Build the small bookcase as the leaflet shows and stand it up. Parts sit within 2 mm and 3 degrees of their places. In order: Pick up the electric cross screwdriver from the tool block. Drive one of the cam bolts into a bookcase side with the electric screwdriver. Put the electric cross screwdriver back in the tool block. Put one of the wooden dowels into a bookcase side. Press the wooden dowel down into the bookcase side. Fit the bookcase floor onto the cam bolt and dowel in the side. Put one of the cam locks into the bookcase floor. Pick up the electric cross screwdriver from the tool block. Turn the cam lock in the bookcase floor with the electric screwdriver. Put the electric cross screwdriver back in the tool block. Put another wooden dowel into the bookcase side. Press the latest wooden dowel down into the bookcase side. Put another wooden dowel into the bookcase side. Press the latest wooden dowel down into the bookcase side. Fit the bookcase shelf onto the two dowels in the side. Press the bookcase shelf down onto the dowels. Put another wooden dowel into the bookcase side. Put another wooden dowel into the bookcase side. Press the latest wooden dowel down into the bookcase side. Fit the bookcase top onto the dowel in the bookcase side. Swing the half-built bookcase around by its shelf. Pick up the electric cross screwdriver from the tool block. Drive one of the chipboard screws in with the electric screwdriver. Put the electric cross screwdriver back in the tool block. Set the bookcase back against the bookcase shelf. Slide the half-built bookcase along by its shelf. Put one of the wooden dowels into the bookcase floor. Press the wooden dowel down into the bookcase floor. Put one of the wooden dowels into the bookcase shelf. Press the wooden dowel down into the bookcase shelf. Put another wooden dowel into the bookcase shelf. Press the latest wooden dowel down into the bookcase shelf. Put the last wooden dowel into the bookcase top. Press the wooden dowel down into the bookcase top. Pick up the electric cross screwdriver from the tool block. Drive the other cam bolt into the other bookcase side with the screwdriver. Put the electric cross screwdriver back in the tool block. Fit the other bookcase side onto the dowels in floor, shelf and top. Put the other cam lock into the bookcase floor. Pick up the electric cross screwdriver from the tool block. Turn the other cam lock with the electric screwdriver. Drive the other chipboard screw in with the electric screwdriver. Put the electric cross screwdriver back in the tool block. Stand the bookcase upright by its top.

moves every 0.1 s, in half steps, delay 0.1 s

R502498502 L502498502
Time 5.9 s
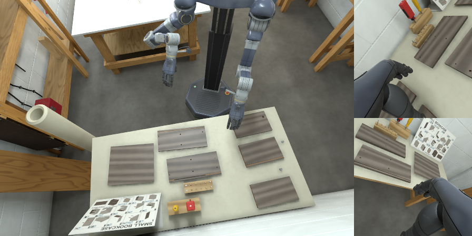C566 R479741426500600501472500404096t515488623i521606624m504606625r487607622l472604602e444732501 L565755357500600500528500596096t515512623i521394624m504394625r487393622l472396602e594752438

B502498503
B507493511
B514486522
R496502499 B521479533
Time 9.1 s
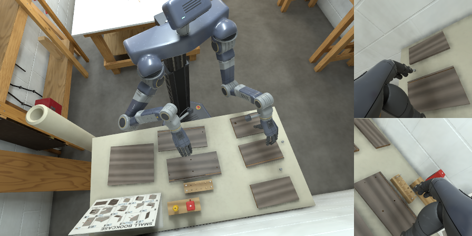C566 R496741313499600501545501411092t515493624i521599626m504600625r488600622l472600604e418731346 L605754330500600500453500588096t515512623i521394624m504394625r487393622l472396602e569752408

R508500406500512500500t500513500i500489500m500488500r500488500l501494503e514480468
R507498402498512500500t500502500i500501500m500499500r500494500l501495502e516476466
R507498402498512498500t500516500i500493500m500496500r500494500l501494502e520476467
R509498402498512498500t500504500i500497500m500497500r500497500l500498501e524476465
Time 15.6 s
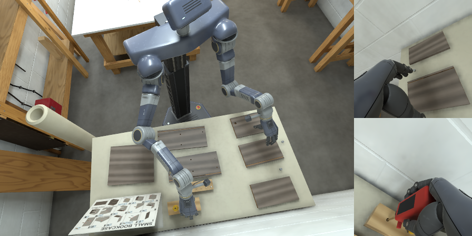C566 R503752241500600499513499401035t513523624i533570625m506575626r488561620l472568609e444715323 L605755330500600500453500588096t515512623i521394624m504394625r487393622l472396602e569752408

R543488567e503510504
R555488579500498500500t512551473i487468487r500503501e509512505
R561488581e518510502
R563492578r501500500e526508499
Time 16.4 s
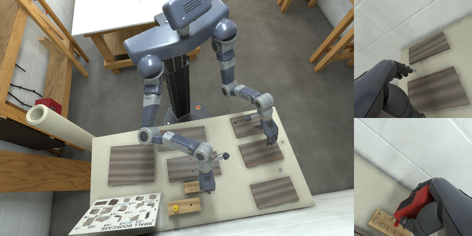C566 R529752270500600500515500401035t522523624i524573626m503572625r487565621l472568609e453720324 L605755330500600500453500588096t515512623i521394624m504394625r487393622l472396602e569752408

R523504521r501493498e518502500
Re506500499
R498496500i491466486m500482493r500499500
Ri490466486r499506502
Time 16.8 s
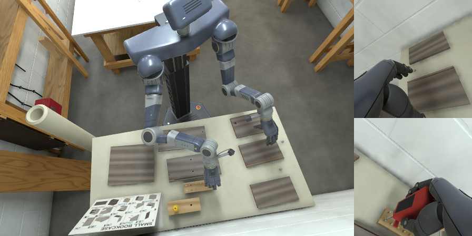C566 R532753272500600500515500401035t518523624i528572626m506574626r488560620l472568609e455720324 L605755330500600500453500588096t515512623i521394624m504394625r487393622l472396602e569752408

R500498502
R496508499498500502500
R493520495497498504500t505550474i496466486m500480493r500497499
R494514497
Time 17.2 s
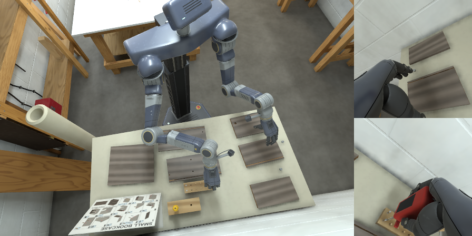C566 R531756271498600499515499401035t519523624i521573626m505573625r487565621l472568609e455721324 L605755330500600500453500588096t515512623i521394624m504394625r487393622l472396602e569752408

R496502501
Rt500550474i506469490r501506502
hold
Rt496549474i504468489
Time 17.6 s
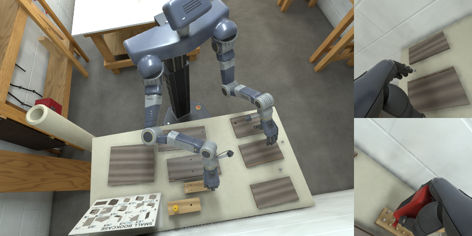C566 R531756271498600499516499401034t523523624i520573626m504571625r487565622l472568609e454722324 L605755330500600500453500588096t515512623i521394624m504394625r487393622l472396602e569752408

R501500504500502500500i500467488m501483494r500498499
R501502504i498466487r500493498
R499504504
R498504502m499478492r500499499
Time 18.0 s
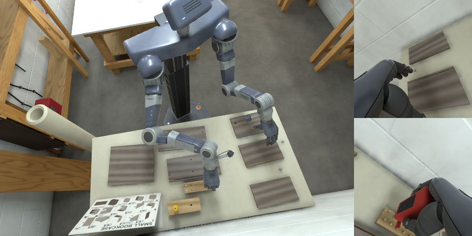C566 R531757271498600499515499401035t515523624i517573625m504574626r487562621l472568609e455722325 L605755330500600500453500588096t515512623i521394624m504394625r487393622l472396602e569752408

R500502502i503467488r501504501
R500502502
Rr501501501
hold
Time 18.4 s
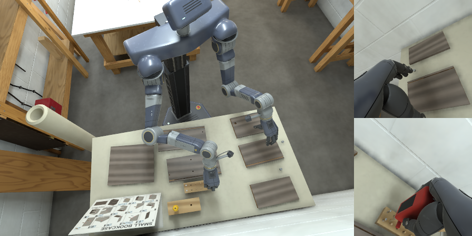C566 R531759271498600499515499401035t516524624i515573625m503574626r487562621l472568609e455723325 L605755330500600500453500588096t515512623i521394624m504394625r487393622l472396602e569752408

R498496502t503549475m502479492r501504501
hold
hold
hold
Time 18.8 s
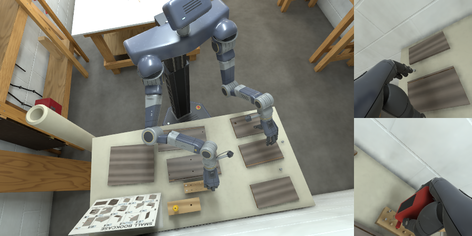C566 R531759271498600499515499401035t515523624i516573625m504574625r487562621l472568609e455723325 L605755330500600500453500588096t515512623i521394624m504394625r487393622l472396602e569752408

R501488504r501502501
R501478504
R500472502
R498472502t502549475r501503501
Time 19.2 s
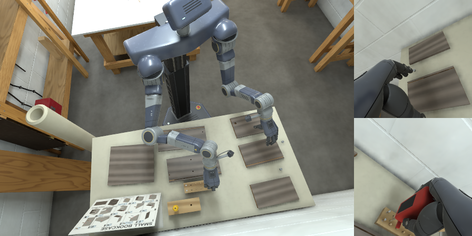C566 R531755271498600499515499401035t515523624i516573625m504574625r487562621l472568609e455721324 L605755330500600500453500588096t515512623i521394624m504394625r487393622l472396602e569752408

R498468502e503482492
R500466502e503478490
R500478502
hold
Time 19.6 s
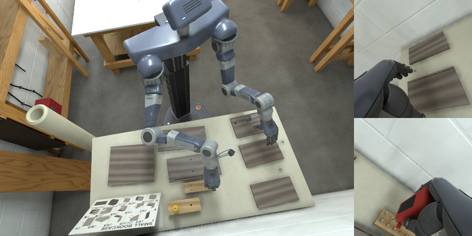C566 R531750271498600499515499401035t514523624i516573625m504574626r487563621l472568609e455718323 L605755330500600500453500588096t515512623i521394624m504394625r487393622l472396602e569752408

Rr501501500
R499496504
hold
R498498502r501499500
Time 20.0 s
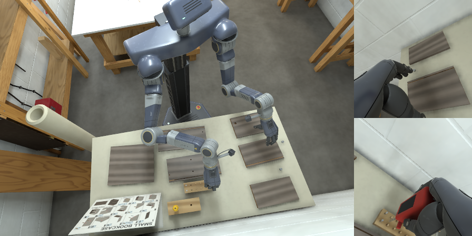C566 R531750271498600499515499401035t513523624i517573625m504574626r487564621l472568609e455718323 L605755330500600500453500588096t515512623i521394624m504394625r487393622l472396602e569752408

R501508504499500496500
R505518505501500494500
R505524505501500492500
R503522506501500492500
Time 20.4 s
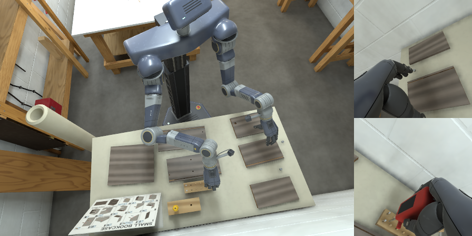C566 R532754272502600500515499401035t513523624i517573625m504574626r487563621l472568609e454721324 L605755330500600500453500588096t515512623i521394624m504394625r487393622l472396602e569752408

R501512504i503467488r501500500
hold
hold
hold
